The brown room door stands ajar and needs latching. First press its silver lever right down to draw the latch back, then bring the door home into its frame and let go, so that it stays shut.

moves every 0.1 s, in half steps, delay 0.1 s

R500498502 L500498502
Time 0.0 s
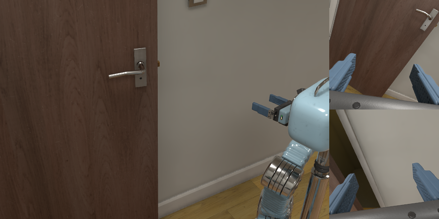C535 R590735602432507573573510568094e586728494 L497735440449507586582471550094e604729407

R500494502 L500492502
R500482500e500482500 L500480502e500482500
R502464500e500464500 L502464500e500464500
R502450500e500452500 L502450500e500452500
R500442502e500452500 L500440502e500452500
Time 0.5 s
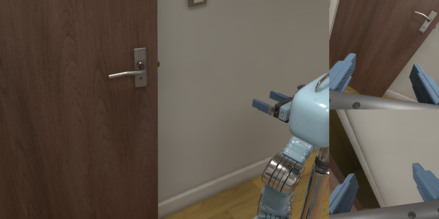C535 R591729602432507573573510568094e586722494 L497729440449507586582471550094e604724407

R500442502e500454500 L500440502e500452500
R500448502e500454500 L500446502e500454500
R502454502e500454500 L500454500e500454500
R500454500e500454500 L500454500e500454500
R500458500e500454500 L500456500e500454500
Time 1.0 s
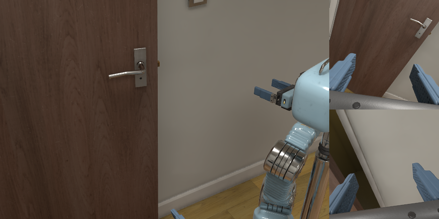C535 R590716602432507573573510568094e586711494 L497716440449507586582471550094e604712407

R500468500e500456500 L502466502e500458500
hold
hold
hold
hold
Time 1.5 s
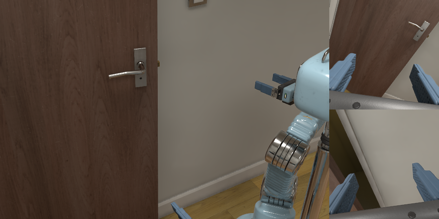C535 R590712602432507573573510568094e586705494 L497713440449507586582471550094e604707407

hold
R498496500
R477488495505500491500
R452476487510502482500
R424466477514502474500
R407460471519502467500e429550458
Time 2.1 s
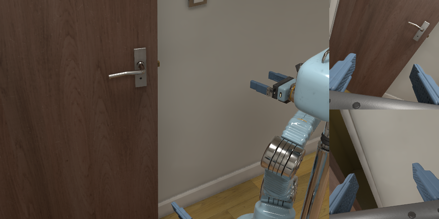C535 R580708599434511574574495567094e579710489 L497712440449507586581471550094e604707407

R398458468521500465500e427556460
R396460467523500464500e432558465
R396464465523498466500e439558468
R394466465523498466500
R396470463523498466500
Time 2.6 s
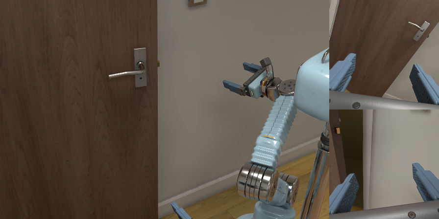C535 R556700591437515576569464563094e563724480 L497713440449507586581471550094e605707407

R396474463523498466500
R398476462526498468500e484548470
R396478463526498468500e515536461
R399480460526498470500e552518454
R399484458528498470500e561508459
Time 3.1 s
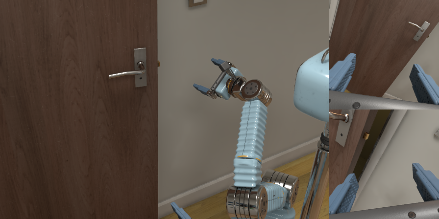C535 R530695582441516579553434553094e562734473 L496713440449507586581471550094e604707407

R399486456528498470500e552502470
R397490456530498469500e534502481
R397492456530498471500e519502489
R401496458530498471500e505504495
R401498456530498471500e498504498
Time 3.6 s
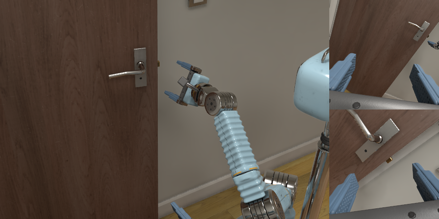C535 R504693571444511582532411533094e568735468 L497713440449507586581471550094e605707407

R401502456530500471500e490504501
R403504456530500473500e486506504
R405508457531500475500e481506507
R418506461527500478500e481506507
R435506471522500483500e483502507
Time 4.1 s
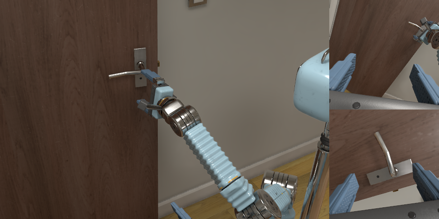C535 R480695560446502584511401509094e564737469 L496713440449507586581471550094e605707407

R465504483513500490500
hold
hold
hold
hold
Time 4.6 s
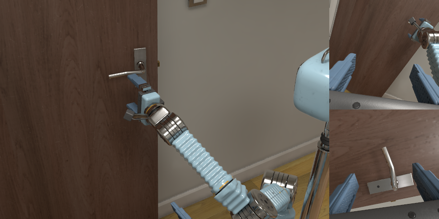C535 R475696557446499584506400503094e563737469 L497713440449507586582471550094e605707407

R502496502
R501496506
R489494524504500497500e494482515
R475492548509502493500e487466532
R460490573514502488500e467462549
R452488586516502486482
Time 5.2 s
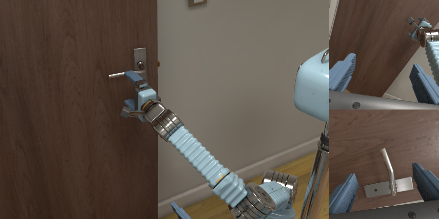C535 R471695565447497585502400498094e560732475 L497713440449507586582471550094e605707407

R453488582516502488500
R463490566513502490460
R476492544507500495460
R488494528504500497460
R494496513500500500460
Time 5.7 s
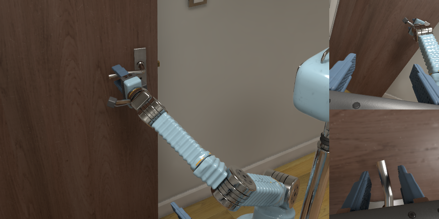C535 R462693580448494585494401489026e550730485 L497713440449507586582471550094e605707407

R499498504500500500467
hold
R502498502
hold
R502504502500498500500
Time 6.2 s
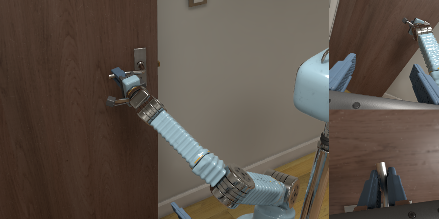C535 R461693580448495585490401488016e550729486 L497713440449507586582471550094e605707407

R502512502503498492500
R504524501503498481500
R507534503506500471500
R508540503507500467500
R513542504507500465500
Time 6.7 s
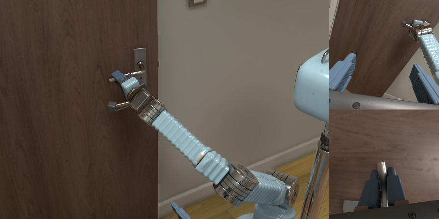C535 R462698580447501585467408481016e553726486 L497713440449507586582471550094e604707407

R515540506507500467500
R519540507507500467500
R522538509506500469500
R523538509506500469500
R526534510504500473500 L502496502
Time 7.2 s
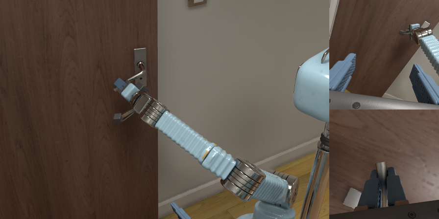C535 R465705581449510585441424474016e557722487 L496713440450507586582471550094e605707407

R524530511503500479500
R522522509500502488500
L502496502
hold
hold
R512514527495498505500
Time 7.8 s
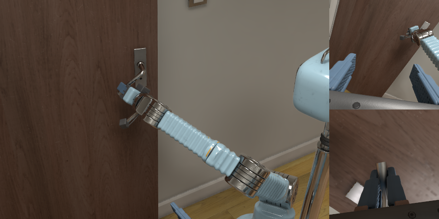C535 R467708581450514586431434470016e559720487 L496713440449507586582471550094e604707407

R511518549495496505500
R505518576495492505500
R500520595495490505500
R497520602493490505500
R494520600493490505500
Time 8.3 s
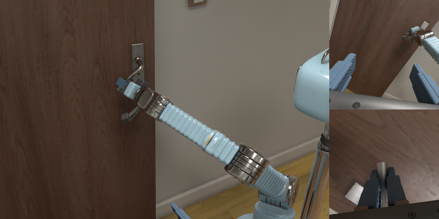C535 R464708593442513581434434463016e559712500 L496713440449507586582471550094e605707407

R492520598492490503500
R492522596492492503500
R493522588492492503500
R497522575492494503500
R503522560493498505500
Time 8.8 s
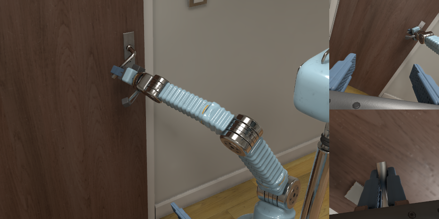C535 R456708613432513572439434455016e558705522 L496713440449507586581471550094e605707407

R507522549493500505500
R508522543492502503500
R510522541492502503500
R511522537
R513522534492504503500
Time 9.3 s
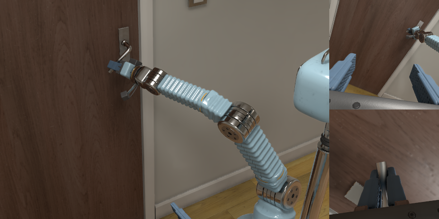C535 R453708620429513569442434452016e557704531 L496713440449507586582471550094e605707407

R513522534492504503500
R513522532492502503500
R515522530492504503500
hold
hold
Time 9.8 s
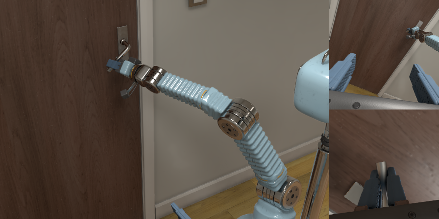C535 R452708622428512568443434451016e557704533 L497713440449507586582471550094e605707407

R505510521486506512500
R498496512477506524500
R491486507471504537500
R489482506470504541500
R491480507470502541500
R493478507469502539500
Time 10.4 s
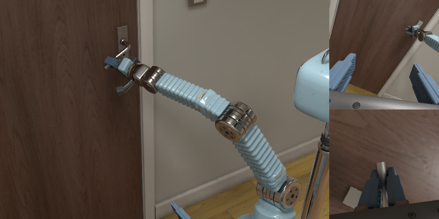C535 R450703620427506568457418462016e554706531 L497712440449507586582471550094e604707407

R493476507471502539500
R495476507471500539500
R497476507473500536500
R499478506477500534500
R499484508480500527500
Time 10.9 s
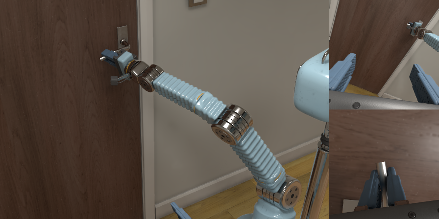C535 R448695619427497568484404479016e552708529 L496712440449507586582471550094e604707407

R501488508483500521520
R501496508488500514500
hold
hold
R505496495500500502521
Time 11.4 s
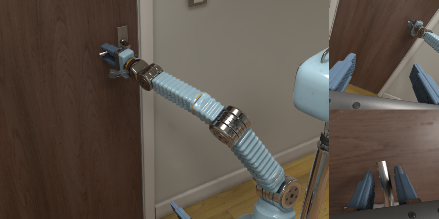C535 R448693620427494568496401487036e551708529 L496713440449507586582471550094e604707407

R520500485500500500500
R538500466500500500526
R561500447
R575502431500500500523
R582504425
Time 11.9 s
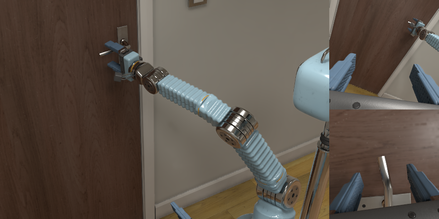C535 R456694612427494568496401487083e561704518 L496712440450507586582471550094e604707407

R577504430
R563504444
R547500461
R525498480
R511498494
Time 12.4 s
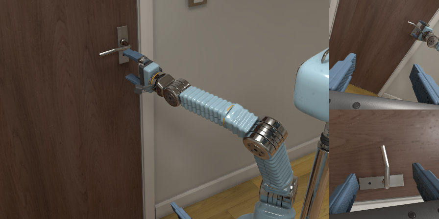C535 R471695598427494568496401487094e574703506 L496713440450507586582471550094e604707407

R504498501
hold
hold
hold
hold
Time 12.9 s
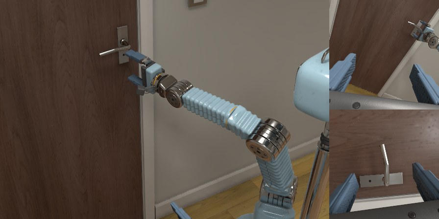C535 R472695598427494568496401487094e575703505 L496713440449507586582471550094e604707407

R502496502
hold
R504496501
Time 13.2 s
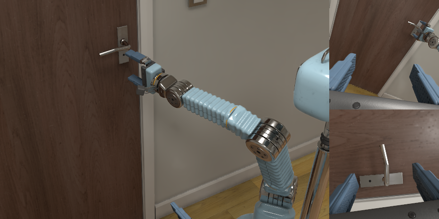C535 R471695598427494568496401487094e574703505 L496713440449507586582471550094e604707407

hold
hold
hold
hold
hold
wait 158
done
